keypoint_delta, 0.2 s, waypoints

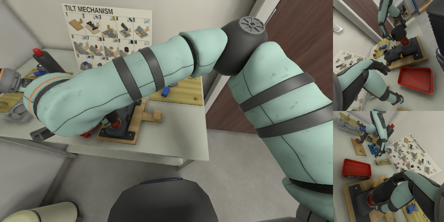R -180 313 180, 0 100 0, -35 0 94, 51, tips 13 7 105, 20 70 105, 5 70 106. L -349 331 232, 0 100 0, -88 0 -48, 65, tips 13 -1 105, 20 -78 106, 5 -78 105. Base. Head -6 42. Camera 441, 3 85 53, 100 -3 0

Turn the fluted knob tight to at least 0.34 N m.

R501500500532501516467500489t500496500i500504500m500504500 L501500501495500497503500501t500500500m500500500 B500500500 E500500
